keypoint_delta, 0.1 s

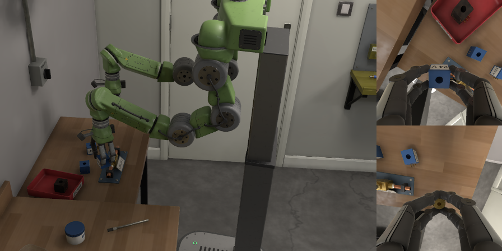R -285 1010 1731, 0 100 0, -14 0 99, 0, tips 18 -4 145, 18 4 145, -18 6 147, -18 -5 147. L -281 1028 1391, 0 100 0, -53 0 85, 35, tips 18 26 146, 18 -25 146, -18 -25 146, -18 26 146. Base. Camera 1164, 2 53 85, 100 -4 0

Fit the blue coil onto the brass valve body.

R500500500t500504498i500494497m500490495r500511495 L504487536514501491487501511t500482494i500528489m500527489r500472489 B500500500
